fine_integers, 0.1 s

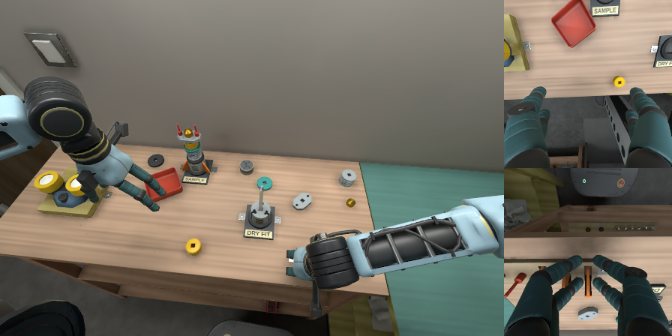R 309 -91 881, 24 2 -97, -6 100 0, 14, tips 18 -15 131, 19 15 131, -19 15 131, -19 -15 131. L 340 311 1059, 0 0 -100, 0 -100 0, 112, tips 19 66 131, 19 -66 131, -19 -66 131, -19 66 131. Base. Camera 127 13 1483, 60 9 -79, 15 -99 0
30859,-9130,88131,-834,28958,138,1387,1846,-1525,13085,1857,1482,13090,-1857,1476,13075,-1857,-1461,13111,34041,31064,105880,31402,6,-34,11170,1857,6610,13104,1857,-6609,13104,-1857,-6608,13104,-1857,6613,13102,0,0,0

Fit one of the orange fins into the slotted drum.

30859,-9123,87463,-834,28950,147,1442,1847,-1548,13092,1857,1523,13102,-1857,1517,13087,-1857,-1512,13100,34009,31059,105890,31406,6,-22,11170,1857,6610,13104,1857,-6609,13104,-1857,-6608,13104,-1857,6613,13102,-7,-3,1
